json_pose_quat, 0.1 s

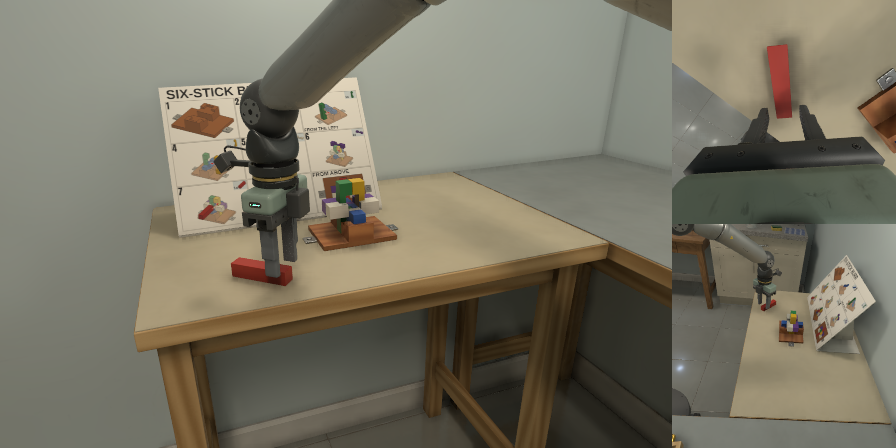R 676 126 36, 0 0 -100, 50 -86 0, 44. Camera 130 430 335, 75 -56 -37, -61 -79 -3
{"arm": {"position": [0.676, 0.126, 0.036], "rotation": [0.000, -0.966, -0.260, 0.000], "gripper": 0.044}}

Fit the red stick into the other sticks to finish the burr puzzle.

{"arm": {"position": [0.676, 0.126, 0.019], "rotation": [0.000, -0.966, -0.260, -0.001]}}
